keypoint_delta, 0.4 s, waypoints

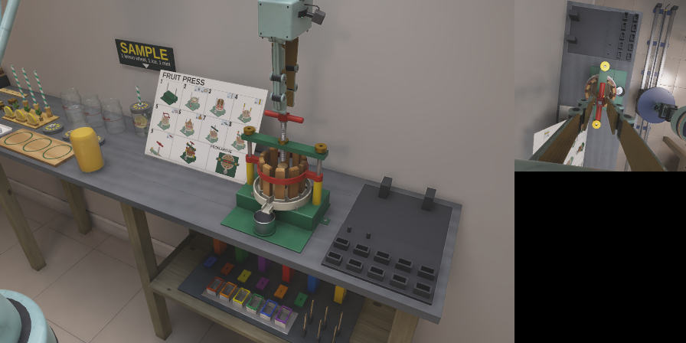R 59 404 911, 0 100 1, -47 0 -88, 35. Camera 737, -1 56 83, 100 2 0

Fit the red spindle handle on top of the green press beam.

R487435476522501543475500455
